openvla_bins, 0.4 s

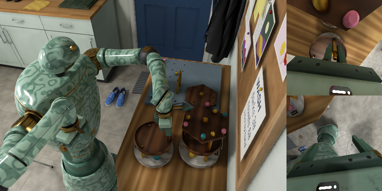R -252 193 912, 5 70 71, -41 67 -63, 110. L 110 155 1013, 19 70 69, -10 71 -70, 15. Base. Camera 1016, -5 -70 -71

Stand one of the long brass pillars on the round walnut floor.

128 128 128 128 128 128 255 129 130 130 128 128 128 0 128 128 128
